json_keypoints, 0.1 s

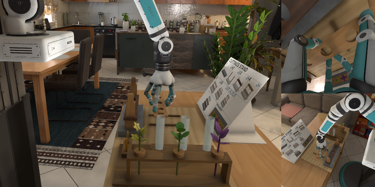R 564 118 99, 1 0 -100, 100 1 1, 46, tips 0 -42 146, 104 -34 137, 13 22 145, -13 22 145, -104 -34 137. Base. Camera 494 -875 475, -2 95 -32, 100 3 2
{"arm": {"points": [562.3, 118.0, 218.7, 530.6, 117.2, 98.3, 596.7, 118.1, 99.1], "thumb": [0.0, -41.7, 145.6], "index": [103.9, -33.9, 136.7], "middle": [13.4, 22.1, 144.8], "ring": [-12.9, 22.1, 144.9], "little": [-103.9, -34.0, 136.5]}, "base": [0.0, 0.0, 0.000]}

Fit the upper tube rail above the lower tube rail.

{"arm": {"points": [561.8, 117.6, 270.5, 537.0, 116.9, 150.3, 588.5, 117.6, 150.7], "thumb": [0.0, -17.2, 135.8], "index": [98.3, -32.0, 140.6], "middle": [6.9, 4.3, 135.8], "ring": [-6.8, 4.2, 135.9], "little": [-98.1, -32.0, 140.6]}}
